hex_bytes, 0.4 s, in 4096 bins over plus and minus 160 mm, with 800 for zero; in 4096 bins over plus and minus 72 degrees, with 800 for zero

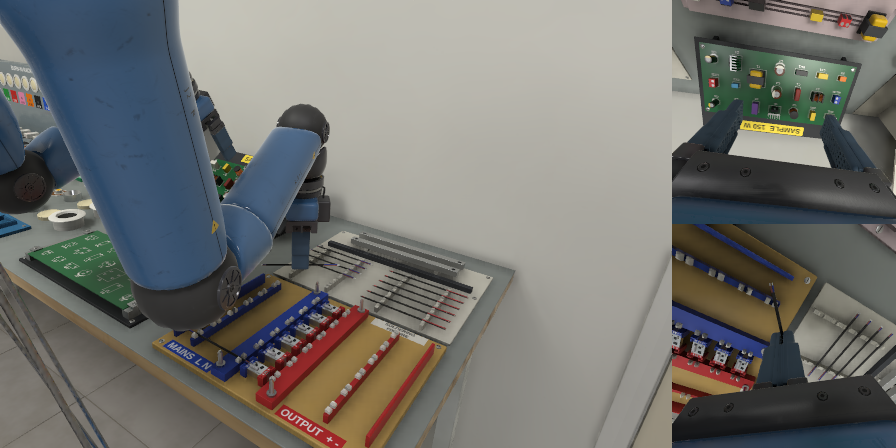R -43 356 659, 0 100 1, -9 -1 100, 2. L -256 237 929, 27 87 42, -82 -3 57, 94. Base. Camera 1223, 2 40 92, 100 -5 0

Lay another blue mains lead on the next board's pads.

98A6197FC7F27F12E5FF0800800800800800800000800800800
